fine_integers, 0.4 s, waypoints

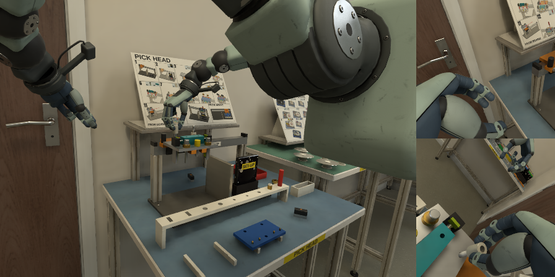R 550 121 279, -1 0 -100, -1 100 0, 10, tips 12 28 105, 20 51 105, 5 51 105, -9 36 47. L 477 375 312, -1 -57 -82, -100 0 1, 30, tips 12 -18 104, 20 -61 105, 6 -61 105, -9 -34 55. Base. Camera -100 471 401, 79 -58 -21, -58 -81 5
54988,12084,27893,103,-31358,-2,1019,1223,2831,10455,1976,5078,10497,479,5144,10486,-898,3584,4664,47694,37484,31237,18722,-18655,5822,3040,1230,-1783,10396,2048,-6082,10532,563,-6085,10521,-879,-3391,5486,0,0,0

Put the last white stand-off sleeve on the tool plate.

54985,12003,26805,109,-31355,-3,0,1238,3586,10243,1887,4620,10367,479,4740,10311,-900,3587,4656,47692,37490,31230,18714,-18645,5826,3055,1236,-1762,10397,2046,-6087,10530,561,-6090,10517,-880,-3378,5461,-8,-15,2
